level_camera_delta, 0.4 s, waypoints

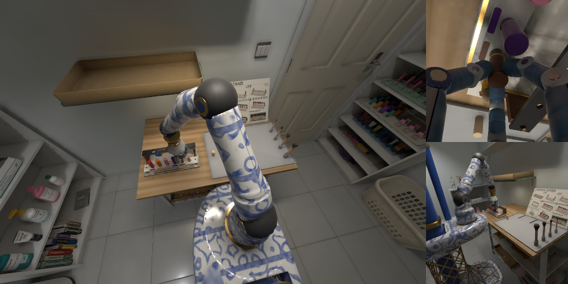R -181 684 400, 0 100 3, -2 -3 100, 14, tips 0 -14 146, 14 7 146, -14 8 145. Base. Head -11 54. Camera 771, 0 80 59, 100 0 0

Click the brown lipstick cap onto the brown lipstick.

R500510500500500500486t500518490i479486486m521488487 B500500500 E500500
